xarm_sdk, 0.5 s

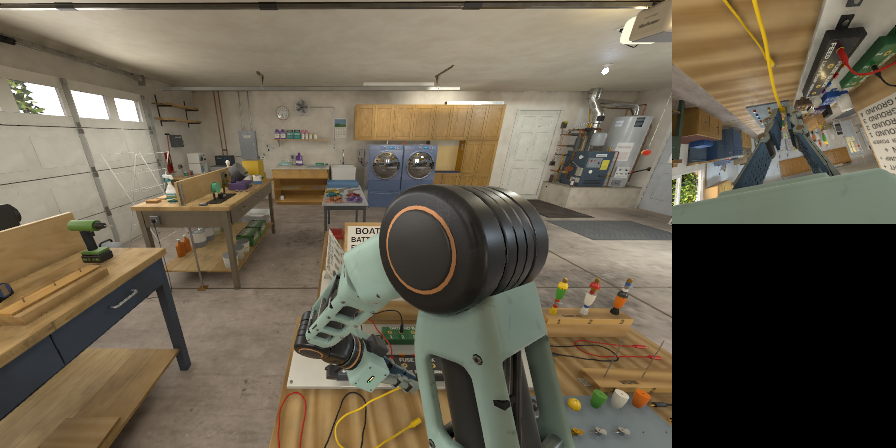R 412 -29 151, 17 -74 -65, 97 22 0, 10. Base. Camera 13 136 683, 94 1 -34, 1 -100 0
arm.set_servo_cartesian([412.4, -29.3, 151.4, -179.7, 49.6, 103.2])
arm.set_gripper_position(64)
base.move(0.0, 0.0, 0.0)

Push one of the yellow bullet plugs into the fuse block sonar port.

arm.set_servo_cartesian([385.6, -75.2, 219.5, -179.7, 35.8, 90.7])
arm.set_gripper_position(0)
